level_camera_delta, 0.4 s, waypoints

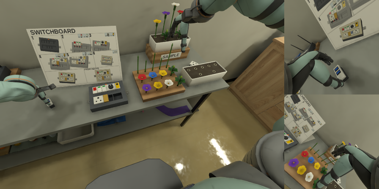R 135 226 409, 0 100 0, -30 0 95, 81, tips 13 -10 103, 18 89 104, 3 90 105. L -452 495 325, 0 100 0, 71 0 -71, 58, tips 12 -4 105, 18 -75 106, 4 -75 105. Base. Camera 552, 3 80 59, 100 -4 0

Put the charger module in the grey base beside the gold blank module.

R500500500500500500500 L499523500500500500497t500498500i500501500m500501500 B500500500
